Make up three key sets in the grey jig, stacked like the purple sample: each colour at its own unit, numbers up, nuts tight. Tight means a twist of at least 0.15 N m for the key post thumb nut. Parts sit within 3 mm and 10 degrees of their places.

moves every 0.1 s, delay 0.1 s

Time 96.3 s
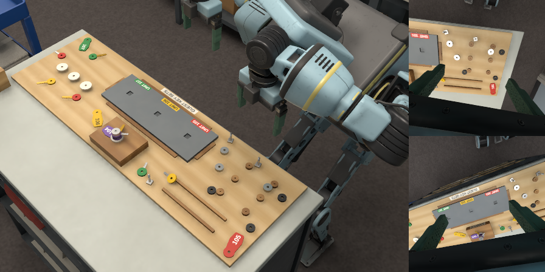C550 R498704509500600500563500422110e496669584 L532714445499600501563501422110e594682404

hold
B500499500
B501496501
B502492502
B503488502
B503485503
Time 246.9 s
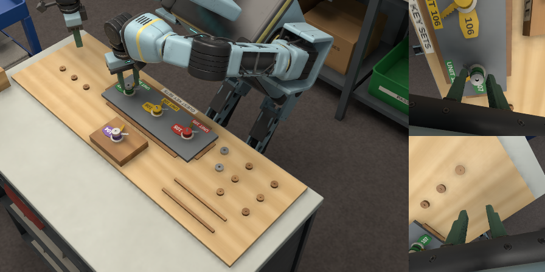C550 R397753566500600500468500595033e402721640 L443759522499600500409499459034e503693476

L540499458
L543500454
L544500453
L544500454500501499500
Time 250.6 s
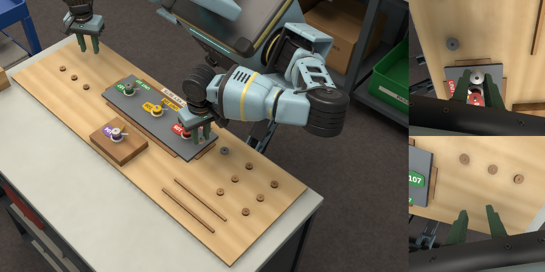C550 R409753554500600500401500513033e397721628 L495759469500600500413500450024e569700438

R516500485500459500500 L480500526500496501500
R515500485500459500500 L487505516
R515501485500459500500 L493505507501499500500
R516501485500459500500e496499481 L498502502
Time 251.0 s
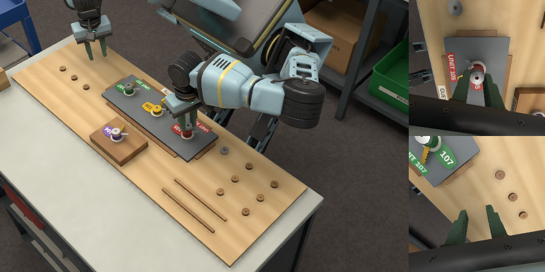C550 R416753548500600500412500452033e396721620 L487759479500600500416500446024e555696440

R516501485500459500500e498497481
R516501485500459500500e499492482 Le501499500
R516501485500459499500e499493483
R515500484500459499500e499498479
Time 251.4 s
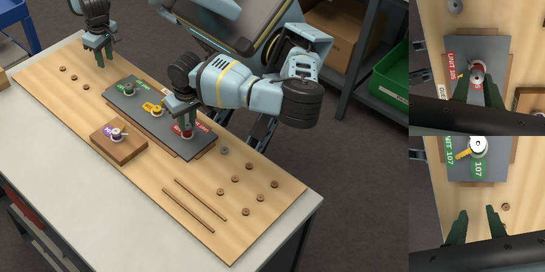C550 R423754541499600500456500410033e395719611 L487759479499600501416500446024e554696441

R515501484500459500500e500499477
R516501485500459500500e500499479
R516500485499459500500e502493481
R516500485500459500500e502492481
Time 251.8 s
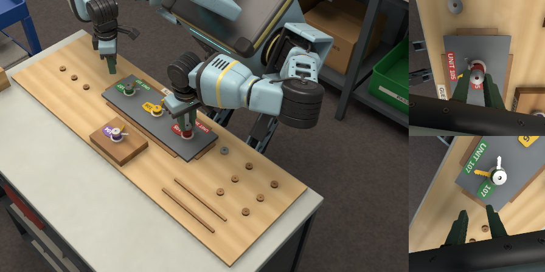C550 R430754534500600500517500402033e394718602 L487759479500600501416500446024e554696441

R516501485500458500500e502498479
R516502485500458499500e502502479
R515503485500460499500
R514504486500462500500
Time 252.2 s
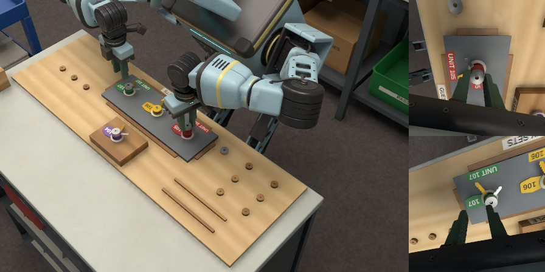C550 R437755528500600500572500431033e395716593 L487759479499600501416500446024e554696441

R511507489500470500500
R508507492500479500500
R504504496500489500500
hold
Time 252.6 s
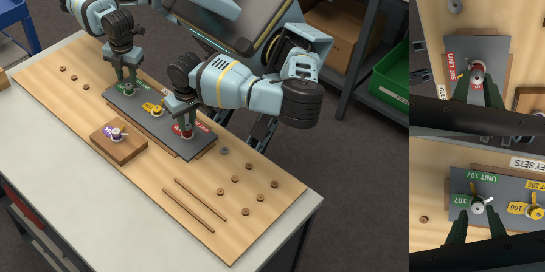C550 R441757523500600500594500465033e397719585 L487759479499600501416500446024e554696441

hold
hold
R500502500 L499502500
R500504500 L499504500
R500505500 L499505500
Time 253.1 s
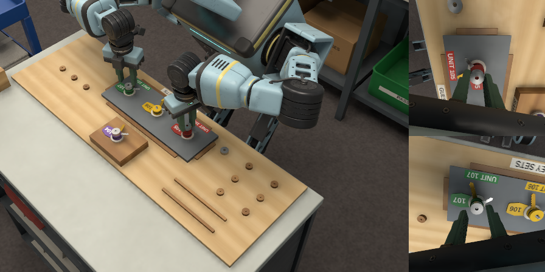C550 R441758523500600500594500465033e397720584 L487760479499600501416500446024e554696441

R500505500 L500505500
R500505500 L500506500
R500505499 L500505500
R500505499 L500503500
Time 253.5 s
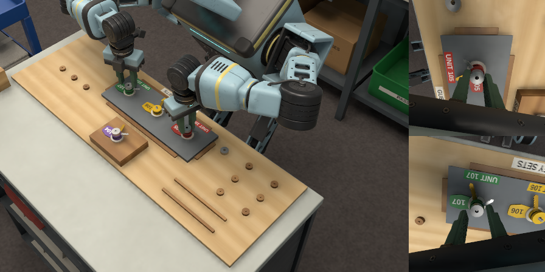C550 R441760523500600500594500465033e397721585 L487762479499600501416500446024e554697440

R500505500
R500504500
R499504500
hold
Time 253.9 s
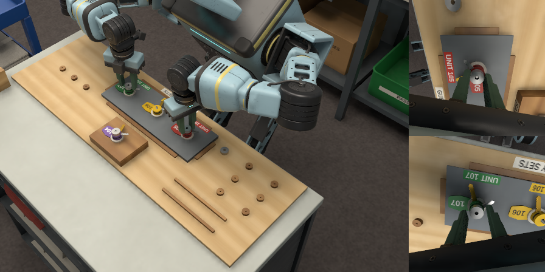C550 R441762523500600500594500465033e396722585 L487762479500600501416500446024e554697440

R500501500
hold
hold
R500500500500500500486
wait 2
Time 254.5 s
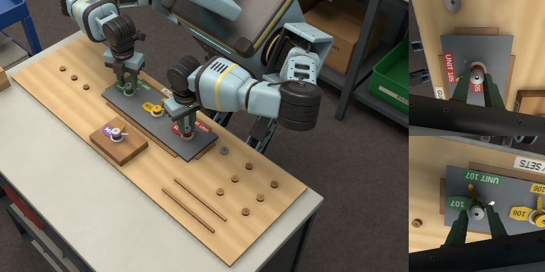C550 R441763523500600500594500465033e396722585 L487762479500600501416500446024e554697440

hold
R500500500500504500500 L500501500500504500500
R499501500500523500496e500495502 L500501500500524500500
R499501499499543500500 L500501499500545500500
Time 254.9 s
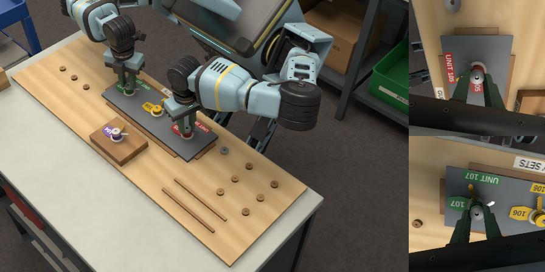C550 R441763523500600500593500463022e396722585 L487762479500600501415500448024e553697440

R500501499499553500500 L500501499500556500500
R500501499500555500500 L500501499500558501500e501509497
R500501499500555500500 L499501499500558501500
R500501499500555500500e500492502 L499501499499558501500
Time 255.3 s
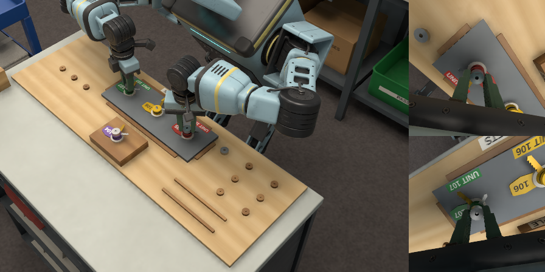C550 R441763523500600500545500411022e396720585 L487762479500600501402500521024e553701439

R500501499499554500500 L499501499499558500500
R500501499499554500500 L499501499500558500500e499510497
R500501499499555500500 L499501499500558500500
R500501499499555500500 L499501499500557501500e500508498
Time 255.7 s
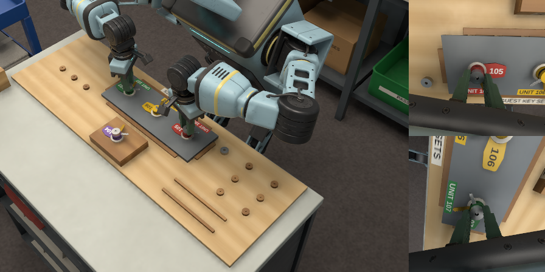C550 R441763524500600500465500406022e397717586 L487762479500600500454500589024e553705437

R500501499499555500500 L499501500500558500500
R500502499499555500500e501492502 L499501500500558500500
R500502499500555499500 L499501499500558500500
R500501499500555499500 L499501499500558500500e500507498
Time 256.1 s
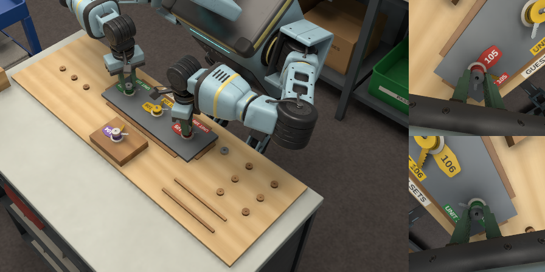C550 R441763523500600499407500462022e397714587 L487762479500600500538500593024e552709437

R500501499500555500500 L499501499500558500500
R500502499500555500500 L499501499500558500500
R500502499500554500500 L499501499500558500500e498508499
R500502499500554500500 L499501499500558501500
